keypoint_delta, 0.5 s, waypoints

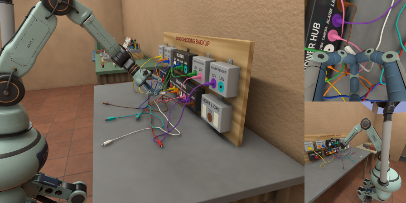R 22 325 969, 71 68 -18, -69 72 -2, 2, tips 0 -6 131, 8 4 134, -10 4 134. Base. Camera 424, -1 35 93, 100 4 0

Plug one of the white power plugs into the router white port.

R547523517502501551510495541t500504497i488494491m511495492 B500500500
